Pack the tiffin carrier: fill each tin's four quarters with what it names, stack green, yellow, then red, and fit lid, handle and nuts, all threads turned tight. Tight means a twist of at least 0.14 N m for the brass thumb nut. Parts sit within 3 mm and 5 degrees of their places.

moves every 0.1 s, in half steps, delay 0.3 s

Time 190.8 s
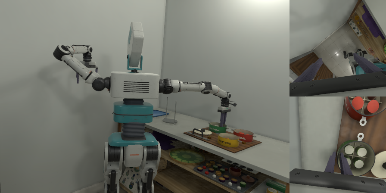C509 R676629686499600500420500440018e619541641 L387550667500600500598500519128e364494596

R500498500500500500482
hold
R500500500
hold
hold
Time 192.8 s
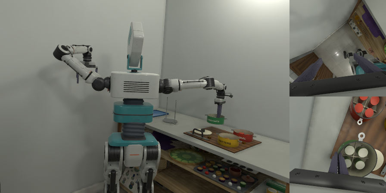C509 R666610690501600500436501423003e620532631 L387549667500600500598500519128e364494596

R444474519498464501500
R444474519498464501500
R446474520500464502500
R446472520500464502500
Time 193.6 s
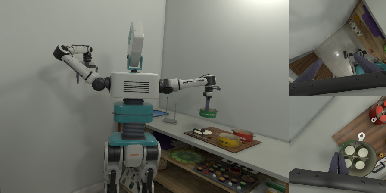C509 R642599699500600501487501401003e619528626 L387550667500600500598500519128e364494596

R444474519498464500500
R444474519498464501500
R446474520500464502500
R448472520500464500500
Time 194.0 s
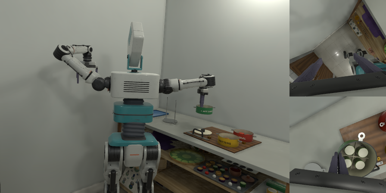C509 R630593703500600501515501401003e619528628 L387549667500600500598500519128e364494596

R446472520500464500500
R446474520498466500500
R446474520498466500500
R446474520500464500500
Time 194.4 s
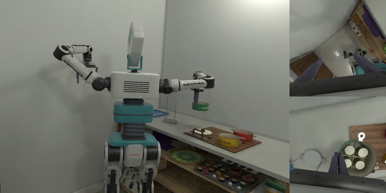C509 R618587708500600501542501409003e619532633 L387549667500600500598500519128e364494596

R446472520500464500500
R448474518498466500500
R454480518498472500500e488516542 Le500500500
R464484514500476500500e491494527
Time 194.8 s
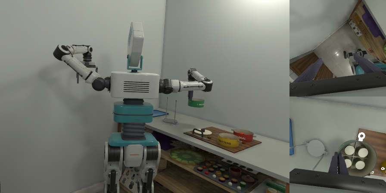C509 R606582712500600501565501424003e619538642 L387550667500600500598500519128e364494596

R467482510500478500500e493486519 Le500496500
R462482511498476500500e490484524 Le502498500
R454476518498470500500e486480532 Le504500501
R448472520500466500500e483478535
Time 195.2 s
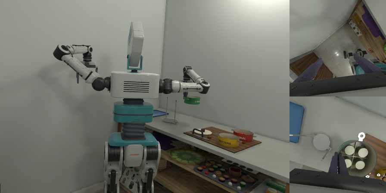C509 R596577716500600501581501441003e616542651 L387549667500600500598500519128e364493596

R448470520500464498500e481476536
R446472520500464498500e478474540
R446472520500464500500e476476539
R446476520500464500500e477480536
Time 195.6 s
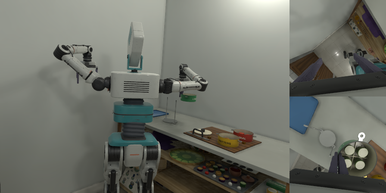C509 R586573720500600500592501460003e613538657 L387550667500600500598500519128e364493596

R446478520500466500500e474482537
R445484522500466498500e473480537
R445492522500464498500e474474529
R446504520500464500500e478478523
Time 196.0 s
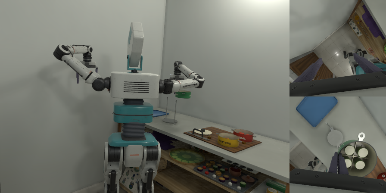C509 R574567724500600500599500488003e609533665 L387550667500600500598500519128e364494596

R448520518500466500500e477492527
R457538516500470498500e485504519
R468552513500478498500
R479554509500486498500
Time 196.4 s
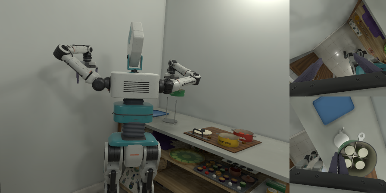C509 R563566728499600500599501512003e603528672 L387550667500600500598500519128e364493596

R489548503
R496532501500498500500
R500512500
hold
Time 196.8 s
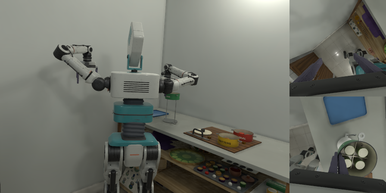C509 R554577732500600500594500533003e600530676 L387550667500600500598500519128e364493596

R500496500502500499500
hold
hold
hold
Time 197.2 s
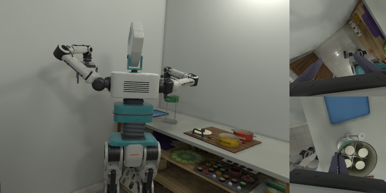C509 R553581732499600499594501534003e601532676 L387550667500600500598500519128e364493596

R500508500
R500518500
R500516498
R500506500
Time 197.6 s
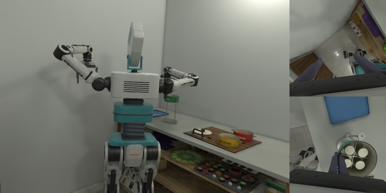C509 R553581732499600500594501534003e601532676 L387550667500600500598500519128e364493596

hold
hold
hold
hold
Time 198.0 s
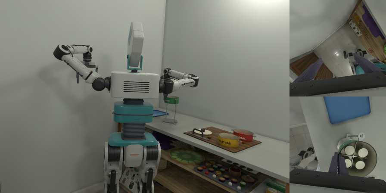C509 R553585732499600500594501534003e601533675 L387550667500600500598500519128e364493596

R500500498501500496500
R500504498
R500508498
R500510498
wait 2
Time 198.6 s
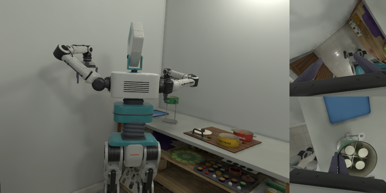C509 R553586732500600500594500534003e601533676 L387550667500600500598500519128e364493596

hold
hold
R502508500
R502518500
R500520500
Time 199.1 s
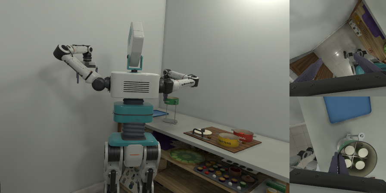C509 R553587732500600500594500534003e602534675 L387550667500600500598500519128e364493596

R500518500
R500510500
hold
hold
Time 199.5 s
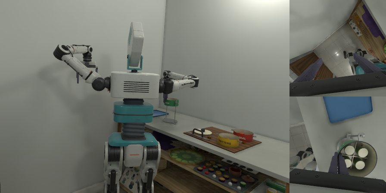C509 R553591732500600500594500534003e602535675 L387550667500600500598500519128e364493596

R500516500
R500536500
R502552499
R500560500
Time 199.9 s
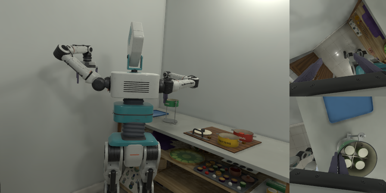C509 R553592732500600500594500534003e602535675 L387550667500600500598500519128e364493596

R500566500
R500568500
R500566500e501514502
R500564500e497512503
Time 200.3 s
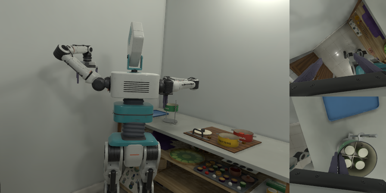C509 R553605732500600500594500534003e603539675 L387550667500600500598500519128e364493596

R500562500e494512507
R500556500
R500538500
R502524499
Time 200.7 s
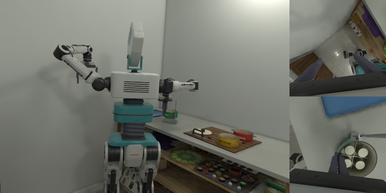C509 R553621732500600500594500534003e602543675 L387550667500600500598500519128e364493596

R502510500
hold
hold
hold
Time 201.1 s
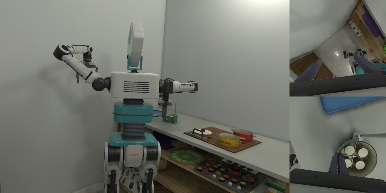C509 R554629732501600500594499534003e602545676 L387549667500600500598500519128e364493596

R500502500500500500513
hold
hold
hold
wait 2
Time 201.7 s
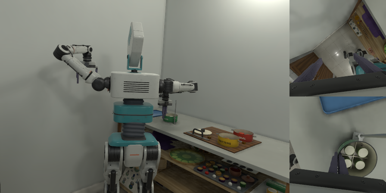C509 R554629732500600500594500534007e601545676 L387550667500600500598500519128e364493596

R500492498
R500478500
R500460500
R500444500
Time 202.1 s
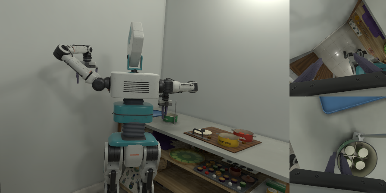C509 R554629732500600500594500534016e601545676 L387550667500600500598500519128e364493596

R503426495500498500500
R508410483
R518416461500492500500
R531442433498486500500
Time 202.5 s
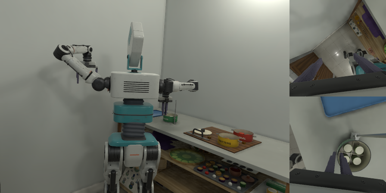C509 R554619732500600500594500534016e602543675 L387550667500600500598500519128e364493596

R542472413498484500500
R546496404498482500500
R551510403498480500500
R552514406498480500500
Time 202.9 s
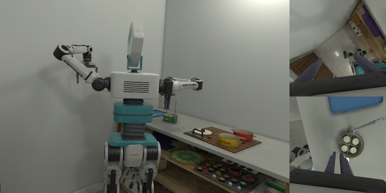C509 R559603721500600501591499541016e608539667 L387550667500600500598500519128e364493596

R557516409498480500500
R564516415498480500500
R571516421498480500500e509516381 Le500500502
R578514426498480500500e499518380
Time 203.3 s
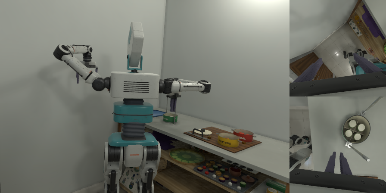C509 R570605700500600501584499555016e618541645 L387550667500600500598500519128e364493596

R581514431498480500500e488512388
R586516435498480500500e480506396
R589514439498480500500e475508407
R592514444499480498500e473504417
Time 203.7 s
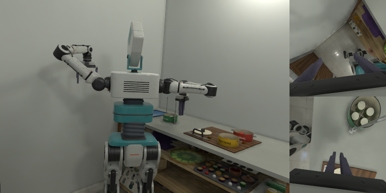C509 R587608683500600501574499567016e620545618 L387549667500600500598500519128e364493596

R593514447500480498500e471502433
R593514449500480500500e473500442
R592514453498480500500e479498458
R589512458499482498500e484500471
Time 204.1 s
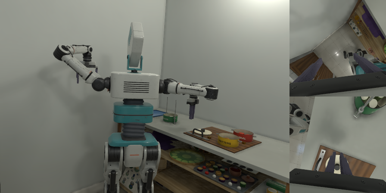C509 R607611669500600500563500577016e615546596 L387549667500600500598500519128e364494596

R575510465499486498500e490504483
R553508476500488498500e494498490
R530504487e497496495
R512500495e499498498
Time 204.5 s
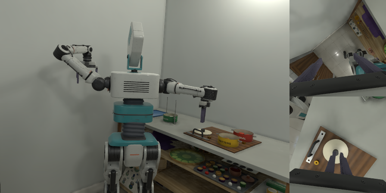C509 R626614659500600500552500585016e610546586 L387549667500600500598500519128e364493596

Re499502498
R500500500
hold
B500500496
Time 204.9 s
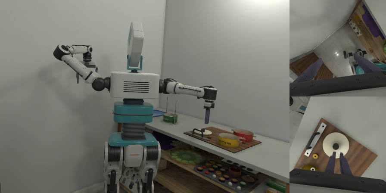C509 R632615656500600500549500587016e609546584 L387550667500600500598500519128e364494596

B500500485
B501500470
R502500499 L502500500 B501500455
L501500502 B500500444
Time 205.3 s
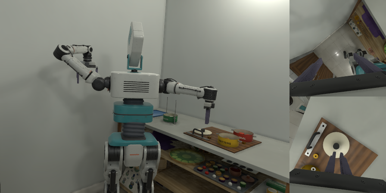C509 R633615655500600500550499587016e609546584 L387550668500600500598500518128e364493597

R500500498 B500500436
B501500432
R500500498 L502500500 B501500433
B500500438
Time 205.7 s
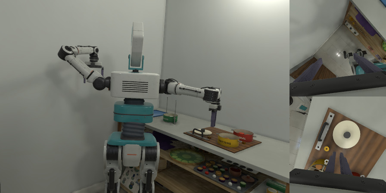C509 R639615633501600500562499579016e605546568 L398550682500600500600500503128e364493613

R500500500 L500500500 B500500447
B500500459
R500500502 L498500500 B500500473
R499500504 B500500488
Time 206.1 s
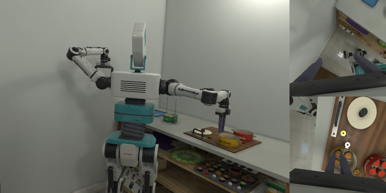C509 R642615601500600500576499565016e596546545 L417550698500600500599500483128e369493638

R499500504 L498500500
L498500500
hold
hold
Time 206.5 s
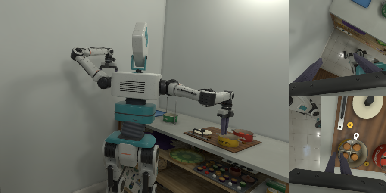C509 R642615591501600501581499559016e590546535 L423549703500600500597500476128e373493648

hold
R500512500
R502526500500500502500
R502534500
R502536500
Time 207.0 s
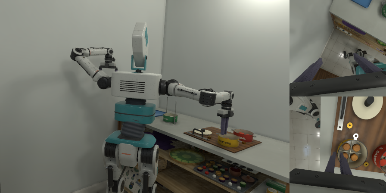C509 R642615591501600500580499559016e590546535 L423549702500600500597500476128e373493648

R500536500
R500536500e501512502
R500532500e501512502
R500524500e501510502
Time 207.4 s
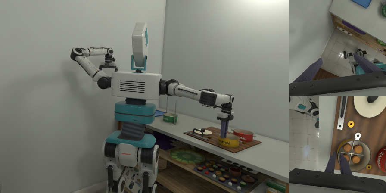C509 R642622591500600500581500559016e592547536 L423549702500600500597500476128e373493648

R500514500e501506502
hold
hold
R500498500500500500484
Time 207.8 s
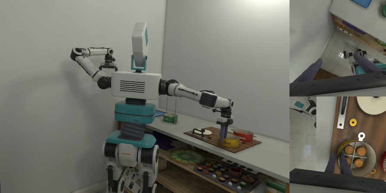C509 R642629591500600500581500559016e592549537 L423549702500600500597500476128e372493648

hold
R500500500
hold
hold
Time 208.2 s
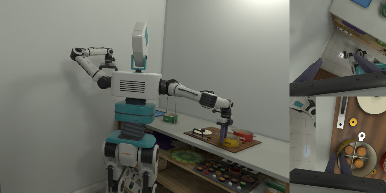C509 R642630591500600500581500559016e592549537 L423550702500600500597500476128e372493648

hold
R500490500
R500476500
R501460502
R499444504
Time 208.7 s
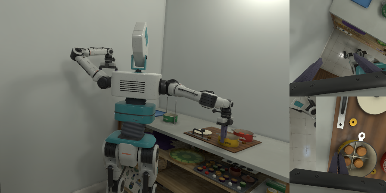C509 R642630591500600500580500559003e592549537 L423549702500600500597500476128e372493648

R490426516e499490498
R479416534e509492506
R465424557500504500500e519494513
R455442573
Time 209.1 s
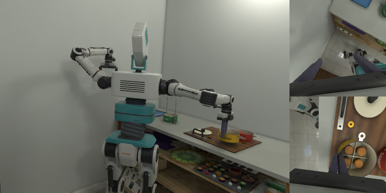C509 R642619592499600499581501559003e592547536 L423549702500600500597500476128e372493648

R449456582500504500500
R446464586502506499500
R446466588502506499500e547500544
R446466588502504500500e554500558
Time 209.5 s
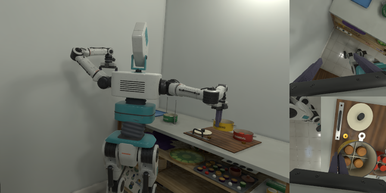C509 R633604605499600499582501557003e596545539 L423549702500600500597500476128e372493648

R446468588502504500500e554496565
R446468588502506500500e554494575
R446466588502506500500
R446466588502504500500
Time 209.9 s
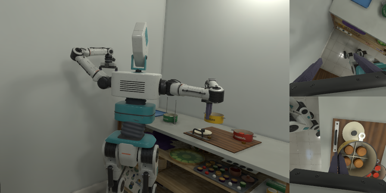C509 R621597625500600499584501554003e607543550 L423549702500600500597500476128e372493648

R446466588502504500500
R446466588502506500500
R448466588502506499500
R446466588502504499500
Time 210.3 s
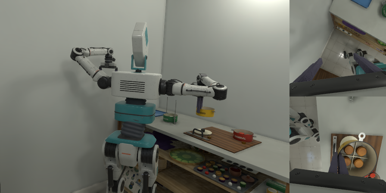C509 R609590644499600499586501551003e619541570 L423549703500600500597500476128e372493648

R446466588502504499500
R448466588502504500500
R448466586502506500500
R446466586e477470603
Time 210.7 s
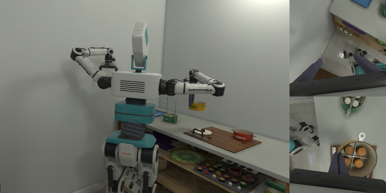C509 R596582664499600499588501547003e625539595 L423549703500600500597500476128e372493648

R444466587502504499500e471460592
R444466587502504499500e463450586
R446466588502504499500e456446578
R448466588502506499500e446442575
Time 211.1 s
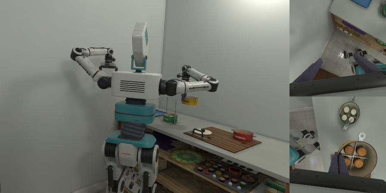C509 R584575683499600499590502544003e622534620 L423550703500600500597500476128e373493648

R448466588502506499500e441454574
R448468586502504499500e434468575
R446476588502504499500e429478573
R446488588502506499500e423486570
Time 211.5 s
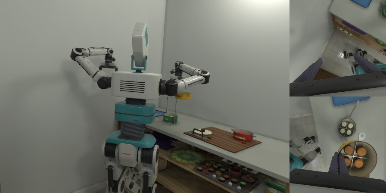C509 R572568703499600499592501540003e612523639 L423549703500600500597500476128e373493648

R451514581e430500559
R458538570502504499500
R472554549
R485562529
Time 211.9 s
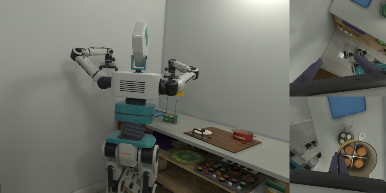C509 R560564722499600499593501536003e595517656 L423550703500600500597500476128e373493648

R494558515
R497548505
R500536502
R500524500
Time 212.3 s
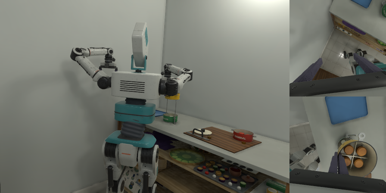C509 R554576731499600499594501535003e586522664 L423550703500600500597500476128e373493648

R500514500
R502506500
hold
hold
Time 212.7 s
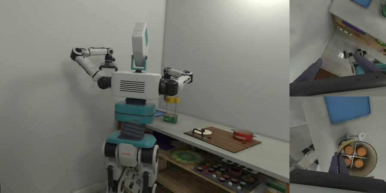C509 R554583732499600500594501535003e587526665 L423549703500600500597500476128e373493648

hold
hold
hold
R499496498
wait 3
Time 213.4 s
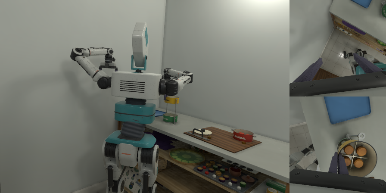C509 R554584732499600499594501535003e587526665 L423550703500600500597500476128e372493648

R500500500
R500504500501500496500
R500504500
R500504500
R500508500
